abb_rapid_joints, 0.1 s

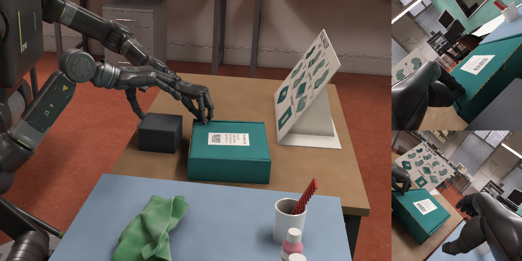R joints 15 36 0 136 42 -71 11, 450 -213 999, 45 19 -87, 81 34 49, 80, tips 15 -1 124, 21 94 125, 4 94 125, -12 95 122, -28 96 107. L joints 55 34 -77 99 0 -38 67, 567 33 849, 45 -24 -86, -76 40 -51, 0, tips 15 -49 122, 24 -48 125, 6 -51 125, -10 -42 60, -22 -40 54. Torso joints 284. Base. Camera 554 -1350 1468, -1 90 -43, 100 2 3
T_ROB_R: MoveAbsJ [15.0,36.2,0.4,135.9,41.5,-70.9,10.6], vmax, fine, tool0;
T_ROB_R: g_MoveTo 80.1;
T_ROB_R: Set_thumb [14.8,-0.7,124.3];
T_ROB_R: Set_index [20.9,94.5,125.2];
T_ROB_R: Set_middle [3.7,94.3,125.5];
T_ROB_R: Set_ring [-12.5,94.8,122.0];
T_ROB_R: Set_little [-27.8,95.6,106.8];
T_ROB_L: MoveAbsJ [55.4,34.3,-76.9,98.6,0.2,-37.7,66.7], vmax, fine, tool0;
T_ROB_L: g_MoveTo 0.0;
T_ROB_L: Set_thumb [14.8,-49.2,122.2];
T_ROB_L: Set_index [23.9,-47.9,124.8];
T_ROB_L: Set_middle [6.3,-50.8,125.0];
T_ROB_L: Set_ring [-10.2,-41.6,59.7];
T_ROB_L: Set_little [-21.7,-40.3,54.1];
Set_torso [283.9];
Set_base [0.0,0.0,0.0];

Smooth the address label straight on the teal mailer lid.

T_ROB_R: MoveAbsJ [15.0,36.1,0.4,135.9,41.5,-70.9,10.5], vmax, fine, tool0;
T_ROB_R: g_MoveTo 79.7;
T_ROB_R: Set_thumb [14.7,-0.7,124.3];
T_ROB_R: Set_middle [3.7,94.2,125.3];
T_ROB_R: Set_ring [-12.5,95.0,122.0];
T_ROB_R: Set_little [-27.7,95.3,106.9];
T_ROB_L: MoveAbsJ [55.7,34.3,-77.3,98.4,1.1,-37.7,66.5], vmax, fine, tool0;
T_ROB_L: Set_thumb [15.7,-50.7,121.7];
T_ROB_L: Set_index [23.3,-48.2,124.8];
T_ROB_L: Set_middle [6.2,-47.2,123.5];
T_ROB_L: Set_ring [-10.3,-41.5,59.4];
T_ROB_L: Set_little [-21.3,-40.3,54.2];
Set_base [-0.2,-0.1,0.0];
